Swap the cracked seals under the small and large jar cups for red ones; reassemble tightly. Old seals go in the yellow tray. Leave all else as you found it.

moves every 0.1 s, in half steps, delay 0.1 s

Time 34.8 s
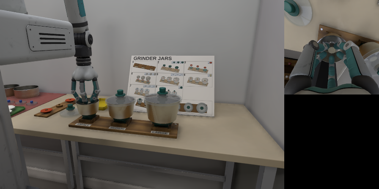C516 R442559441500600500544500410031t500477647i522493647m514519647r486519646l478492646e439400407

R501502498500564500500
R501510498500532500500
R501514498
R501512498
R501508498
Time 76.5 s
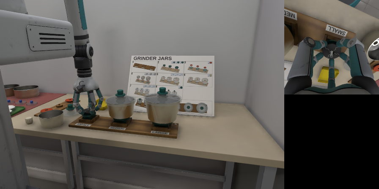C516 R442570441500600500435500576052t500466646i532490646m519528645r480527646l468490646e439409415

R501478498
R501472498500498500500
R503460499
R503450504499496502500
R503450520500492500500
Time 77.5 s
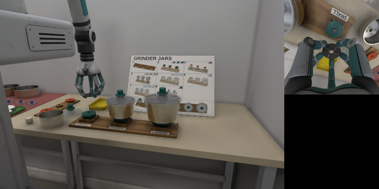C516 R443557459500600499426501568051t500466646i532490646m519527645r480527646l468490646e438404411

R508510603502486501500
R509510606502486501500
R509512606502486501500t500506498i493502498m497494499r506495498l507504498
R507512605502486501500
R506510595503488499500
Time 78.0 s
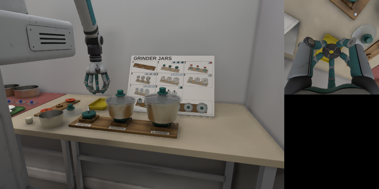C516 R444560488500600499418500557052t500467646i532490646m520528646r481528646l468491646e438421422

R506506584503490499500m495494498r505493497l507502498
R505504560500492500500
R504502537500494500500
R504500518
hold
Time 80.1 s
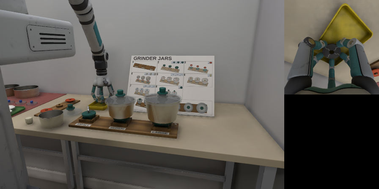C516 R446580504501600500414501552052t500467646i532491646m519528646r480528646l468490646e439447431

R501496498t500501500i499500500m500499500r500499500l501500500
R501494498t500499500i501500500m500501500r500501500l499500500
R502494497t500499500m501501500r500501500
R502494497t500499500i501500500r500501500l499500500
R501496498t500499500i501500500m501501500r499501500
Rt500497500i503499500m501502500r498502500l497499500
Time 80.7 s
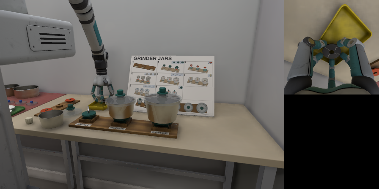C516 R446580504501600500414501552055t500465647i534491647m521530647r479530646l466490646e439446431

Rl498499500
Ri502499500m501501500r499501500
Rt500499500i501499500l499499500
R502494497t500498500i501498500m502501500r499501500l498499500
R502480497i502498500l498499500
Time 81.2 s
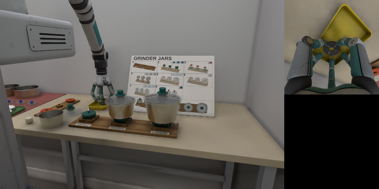C516 R446580504501600500414501552060t500462647i536489647m522531647r478531647l464489647e439446431

R501462498
R497440496t500499500
R491426492499502502500
R473428483
R454444472500502500500
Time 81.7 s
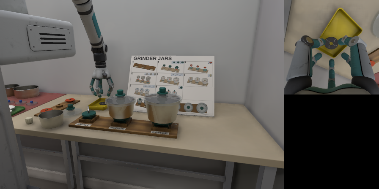C516 R444566503500600500415500552064t500460647i538488647m523532647r477532647l462488647e437432427

R437468465500502500500
R426488456
R419500452500502500500
R415502452
R413502451499502502500
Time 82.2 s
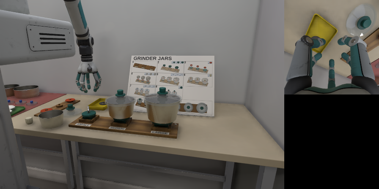C516 R425561493501600500416500554064t500460647i538488647m523532647r477532647l462488647e426422423

R411502450499504502500
R412502448
R414502449500502500500
R414502449500502500500
R413502451
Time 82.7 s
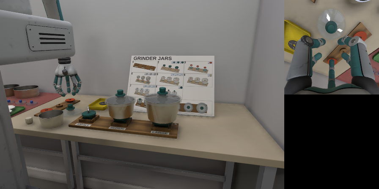C516 R401562479501600500417501556064t500460647i538488647m523532647r477532647l462488647e413417418

R416502453499502502500
R426502456
R445500467499502502500
R466500479
R485498489
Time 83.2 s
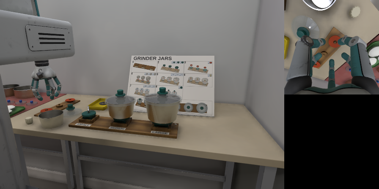C516 R381563468500600500418501557064t500460647i538488647m523532647r477532647l462488647e403416414

hold
hold
R501500498
R500514500
R499532502
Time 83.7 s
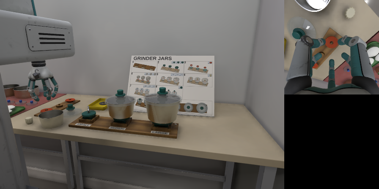C516 R380564468500600499418500557064t500460647i538488647m523532647r477532647l462488647e402417415

R502546501
R503554499
R501548498
R501538498
R501528498
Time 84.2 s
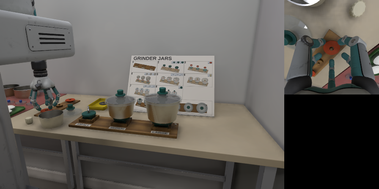C516 R380577469500600499418500557064t500460647i538488647m523532647r477532647l462488647e400427420

R502522497
hold
hold
R501498498
hold
hold
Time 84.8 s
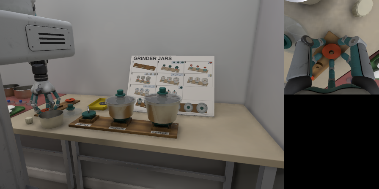C516 R380580468500600499418500557064t500460647i538488647m523532647r477532647l462488647e400430420

hold
Rt500504500i496501500m498497500r502497500l503501500
Rt500505500i495502500m497496500r503496500l505501500
Rt500505500m497496500
Rt500505500i495502500m497496500r503496500l505501500
Rt500505500i495501500m497496500r503496500l505501500
Rt500505500i495501500m497496500r503496500l505502500
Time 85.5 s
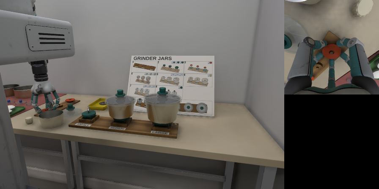C516 R380580468500600499418500557052t500467647i532490647m520527647r480528647l468489647e400430420

Rt500501500i499500500m499499500r500499500l501500500
Rt500504498i494502498m497495498r503495498l505502498
Rt500507497i490503496m494491496r506491496l510503496
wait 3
R501482498
R502464497
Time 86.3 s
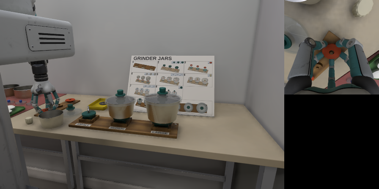C516 R380579468500600499418500557049t500468647i531490647m519526647r481526647l469490647e400429420

R507442495
R517426491500502500500
R537428484
R557442472500502500500
R574460466500502500500
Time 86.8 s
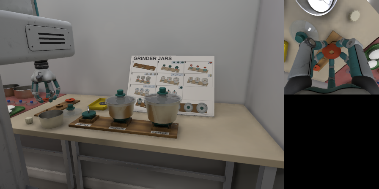C516 R387563465500600500419500558049t500468647i531490647m519526647r481526647l469490647e406414414

R586476461500504500500
R593482458
R593484456
R594484455499502497500
R594484455
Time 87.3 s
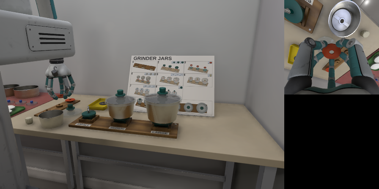C516 R412558455500600500420500560049t500468647i531490647m519526647r481526647l469490647e420404410

R593482456500502500500
R593484458500504500500
R587486460
R576492463
R561512470500502500500
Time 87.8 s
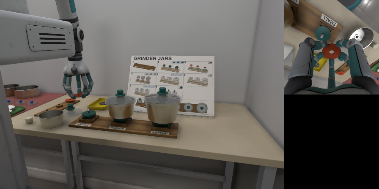C516 R436554444500600500422500562049t500468647i531490647m519526647r481526647l469490647e434397405

R547532478
R527538485499502497500
R510534494
R502520497
hold
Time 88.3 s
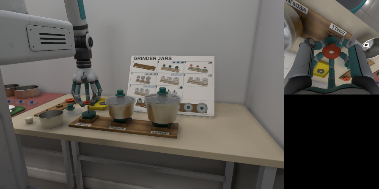C516 R442563441500600500422501563049t500468647i531490647m519526647r481526647l469490647e439403410

R501498498
hold
R501500498
R501506498r506493496
R501514498
R501518498
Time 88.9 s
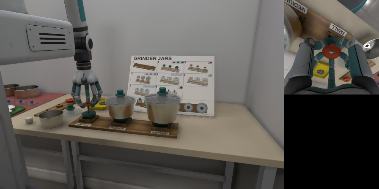C516 R442565441501600500422501563049t500468647i531490647m519526647r481526646l469490646e439405411

R501518498
R502518497
R502518497
R501516498
R501516498
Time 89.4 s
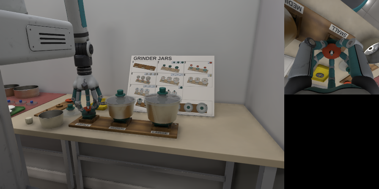C516 R442570441501600500422501563049t500468647i531490647m519526647r481526646l469490646e439409415

R501512498
R502510497
hold
R501500498
hold
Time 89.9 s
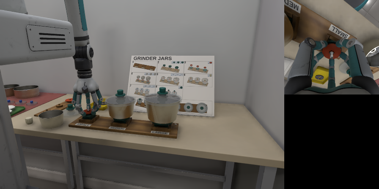C516 R442572441501600500422501563049t500468647i531490647m519526647r481526646l469490646e439411416

hold
Rt500504499i496502499m497496499r503497499l504501499
R501498498t500501500i500501500m499500500r500500501l501500500
Rt500499500i501500500m500501500r500501500l499500500
Rm501501500
Rt500499499i501499499r500500499l499500499
Rt500499500i501499500m501501500r499501500
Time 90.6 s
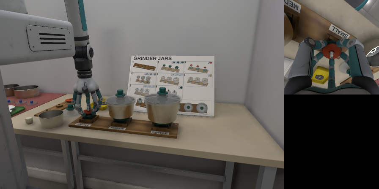C516 R442572441501600500422501563053t500466647i533490647m520528647r480528646l468489647e439411416

Rt500495500i505498500m503503500r497504500l495498500
Rt500495500m503504499r496505500
Rr497503500
Rm501502500
Rl499500500
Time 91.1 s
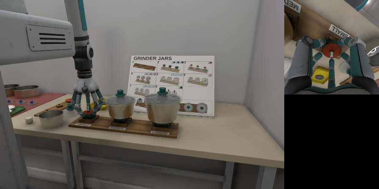C516 R442572441501600500422501563063t500461647i537488647m523532647r477532647l463488647e439411416

hold
R501496498
R501494498
hold
hold
R502498497
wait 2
R501482498t500496500i503499500m502502500r498503500l497499500
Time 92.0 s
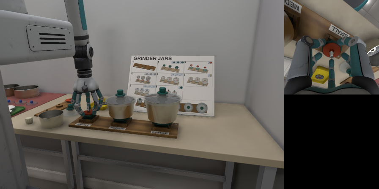C516 R442572441501600500422501563063t500461647i537488647m523532647r477532647l463488647e439410416

R501462498t500493500i506498500m504505500r496505500l493498500
R499444497t500490500i509497500m506508500r494508500l491497500
R495436497t500489500i511497500m506509500r493509500l489497500
R478442494t500489500i511496500m507510500r493510500l489496500
R458460493t500489500i512496500m507510500r493510500l488496500
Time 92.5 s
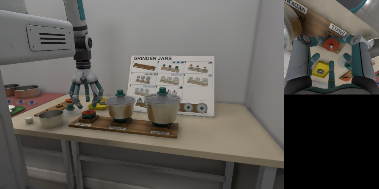C516 R441559441501600500422500563084t500449647i547485647m529540647r470540647l453485647e437399407

R439484491t500489500i511496500m507510500r493509500l489496500
R425502490t500493500
R413512488
R405516485
R407516486r500501500
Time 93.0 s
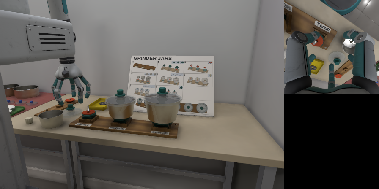C516 R421558438501600500422501563109t500437647i559480647m537551647r463550647l441481647e422399406

R415514489
R435512489
R458506493
R481502496
hold
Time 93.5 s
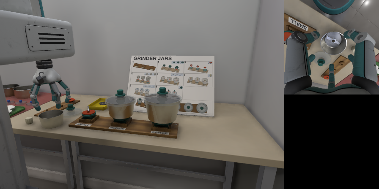C516 R403561436501600500422501563110t500437647i560480647m537551647r463551647l440480647e412402406

hold
R502498497
hold
hold
R501510498
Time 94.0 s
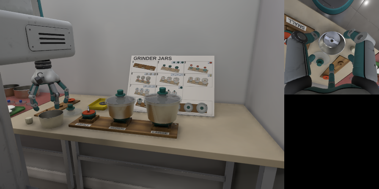C516 R403561436501600500422501563110t500437647i560480647m537551647r463551647l440480647e412402406

R501524498
R502538497
R502544497
R502538497
R502528497
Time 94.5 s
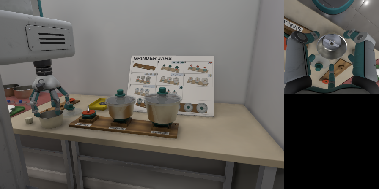C516 R403570436501600500422501563110t500437647i560480647m537551647r463551647l440480647e410410412

R502520497
R501516498
hold
R501502498
hold
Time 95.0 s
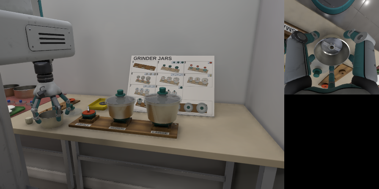C516 R403575436501600500422501563110t500437647i560480647m537551647r463551647l440480647e409413415

hold
Rt500502500i499501500m499499500r501499500l501501500
Rt500505500i496502500m498497500r503496500l504502500
hold
Rt500505500i496501500m498496500r503496500l505501500
Rt500505500i496501500m497496500r503496500l505501500
Rt500505500i496501500r503496500l505501500
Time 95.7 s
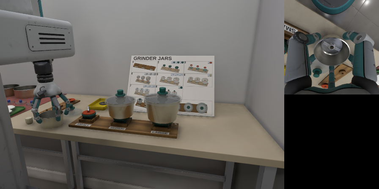C516 R403575436501600500422501563099t500444647i555482647m535547647r466546647l445482647e409413415

Rt500505500i496501500m497496500r503496500l505502500
Rt500505500i495501500m497496500r500499500l505502500
Rt500499500i495502500m500500499l500501500
Rt500503499i496501499m498497499r503496499l504501499
Rt500509498i488504498m492489498r509488498l513504498
Rt500516497i480506496m487482496r514481496l522507496
Rt500517497i478507495m486480495r515480495l523507495
Rm486481495r514480495
hold
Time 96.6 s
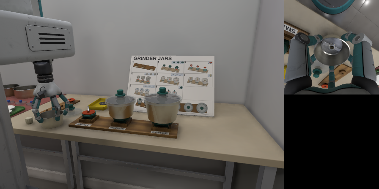C516 R403575436501600500422501563091t500448646i551483647m532544646r469544646l450484646e409413415

hold
R501484498
R501470498
R505452498
R512436500500502500500
R525426500499504502500
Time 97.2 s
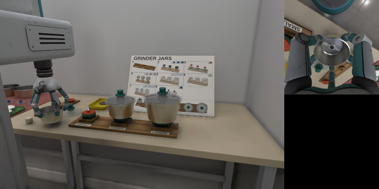C516 R404566436501600500423501564091t500448646i551483647m532544646r469544646l450484646e412405409

R539426504500504500500
R557438505500506500500
R570450507500508500500
R580458508500508500500
R586464510500508500500
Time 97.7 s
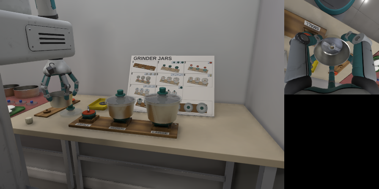C516 R420551438500600500427500568091t500448646i551483647m532544646r469544646l450484646e424393400

R583470508500506500500
R574476507501506498500
R563484506501506498500
R553494504500504500500
R539514504500504500500i478508495m485482496r513480495
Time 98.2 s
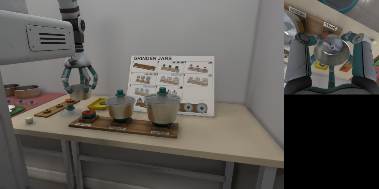C516 R438546441499600500430500572091t500448646i551483647m532544646r469544646l450484646e435391397

R527530501
R514532499501502498500
R505524498
R502512497
hold
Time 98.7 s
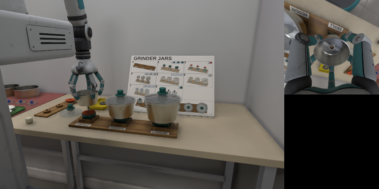C516 R442553441500600500432500573091t500448646i550484647m532544647r468543646l450484646e438396403

hold
hold
R501498498
R501504498
R501508498
R501508498
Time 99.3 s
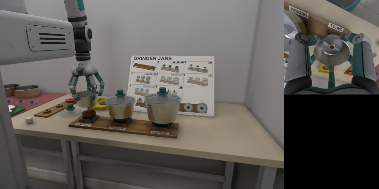C516 R442555441500600500432500573091t500448646i550484647m532544647r468543646l450484646e438397404

R501508498
R501508498
R501508498
R502508497
R502508497
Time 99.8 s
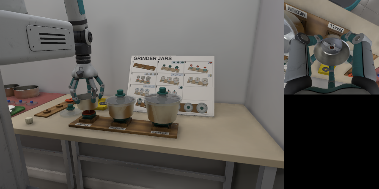C516 R442558441500600500432500573091t500448646i550484647m532544647r468543646l450484646e438399407

R502508497
R501508498
R501506498
R502508497
R502508497
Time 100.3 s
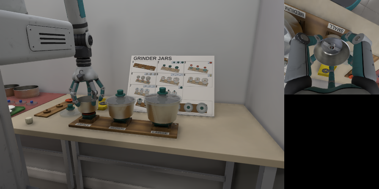C516 R442561441500600500432500573091t500448646i550484647m532544647r468543646l450483646e439402409

R501508498
R501508498
R501506498i478506495m487481496r514481495l522508495
hold
hold
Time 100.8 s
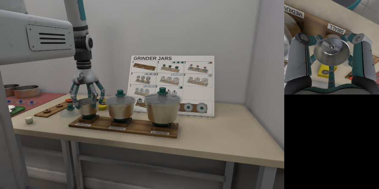C516 R442563441500600500432500573091t500448646i550483647m532544647r469544646l450484646e439403410

R501496498
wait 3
R501500498t500510499i487504498m491489498r508488498l513505498
Rt500502500i498501500m498498500r501498500l502501500
R501502498t500499500i501500500m500501500r500501500l499500500
Rm500501500r500501500
Rt500499500m500501500
R502500497i501500500m501501500r499501500l499500500
Rt500496500i504499500m503503500r497503500l496499500
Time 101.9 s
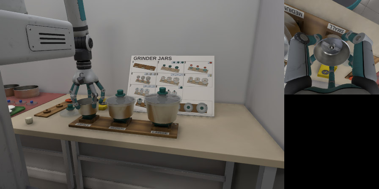C516 R442563441500600500432500573095t500445647i553483647m533546647r468545647l448483647e439403410

Rt500492500i508497500m504506500r495507500l492497500
Rt500492500i507498500m504506500l492497500
Rm502503500r497503500l495498500
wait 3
R501496498
R501490498
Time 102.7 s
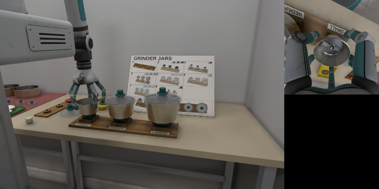C516 R442563441500600500432500573110t500437647i560481647m537551647r463551647l440481647e439403410

R501480498
R501470498
R501466498
R502472497
R502484497
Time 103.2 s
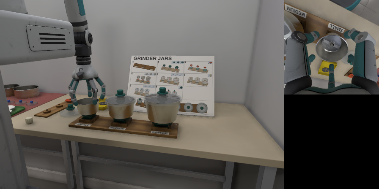C516 R442557441500600500432500573110t500437647i560481647m537551647r463551647l440481647e438398405

hold
hold
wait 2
R501500498
hold
hold
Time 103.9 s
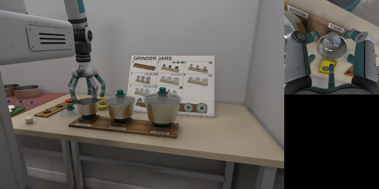C516 R442556441500600500432500573110t500437647i560481647m537551647r463551647l440481647e438398405

hold
R499480497500490500500t500503500i498501500m498498500r502498500l503501500
R495462497500478500500t500506500i494502500m496495500r504495500l506502500
R475458495500462500500t500510500i491503500m494493500r506493500l509503500
R454468497500452500500t500511500i489503500m494491500r507491500l510503500
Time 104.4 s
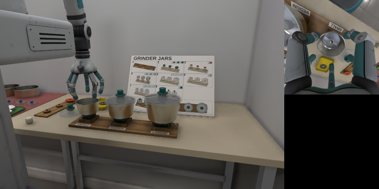C516 R440550441500600500421500561100t500443647i555482647m534547647r466547647l445482647e436394401

R430488497500448500500t500511500i489503500m493491500r507491500l511504500
R414508498500448500500t500511500i489504500m493490500r507490500l511504500
R402520498499444502500t500511500i489504500m493490500r507490500l512504500
R398522498499442502500t500512500i488504500m493490500r507490500l512504500
R395522496500442500500t500512500i488504500m493490500r507490500l512504500
